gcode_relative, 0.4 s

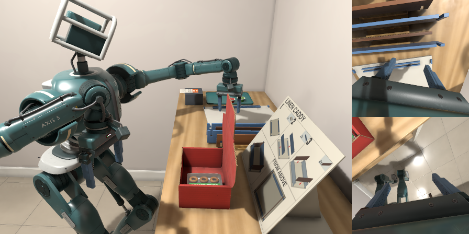R 331 -299 186, 0 0 -100, 0 -100 0, 110. L 507 385 126, 3 2 -100, -100 -2 -3, 74. Base. Camera 736 -756 587, -37 84 -40, 92 39 -2

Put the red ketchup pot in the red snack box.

T2 G91 G1 X39.5 Y81.7 Z-12.9 A-0.5 B2.2 C-17.6 S74.3
